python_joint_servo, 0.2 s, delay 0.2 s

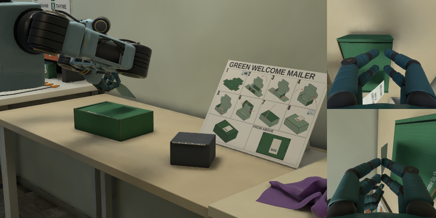R joints 71 7 -95 107 9 -91 -88, 492 89 189, 86 13 -50, -49 -7 -87, 0, tips 19 -7 130, 19 7 130, -19 6 131, -19 -7 131. L joints 77 41 -76 83 80 -93 -134, 545 226 160, 0 0 -100, 99 12 0, 8, tips 19 12 131, 19 -12 131, -19 -12 131, -19 12 131. Torso joints 723. Base. Camera -565 -1401 524, 64 73 -23, 75 -66 -1
right.servo_j([1.232, 0.128, -1.658, 1.864, 0.159, -1.592, -1.528])
right.gripper.move(0.000)
right.move_thumb(0.019, -0.007, 0.130)
right.move_index(0.019, 0.007, 0.130)
right.move_middle(-0.019, 0.006, 0.131)
right.move_ring(-0.019, -0.007, 0.131)
left.servo_j([1.345, 0.724, -1.329, 1.442, 1.390, -1.632, -2.334])
left.gripper.move(0.008)
left.move_thumb(0.019, 0.012, 0.131)
left.move_index(0.019, -0.012, 0.131)
left.move_middle(-0.019, -0.012, 0.131)
left.move_ring(-0.019, 0.012, 0.131)
torso.move(0.723)
base.move(0.000, 0.000, 0.000)

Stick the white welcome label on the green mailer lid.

right.servo_j([1.225, 0.056, -1.652, 1.808, 0.164, -1.637, -1.520])
right.move_thumb(0.019, -0.005, 0.130)
right.move_index(0.019, 0.004, 0.129)
right.move_middle(-0.019, 0.001, 0.129)
right.move_ring(-0.019, -0.004, 0.129)
left.servo_j([1.344, 0.724, -1.329, 1.441, 1.390, -1.631, -2.334])
left.gripper.move(0.009)
left.move_thumb(0.019, 0.013, 0.131)
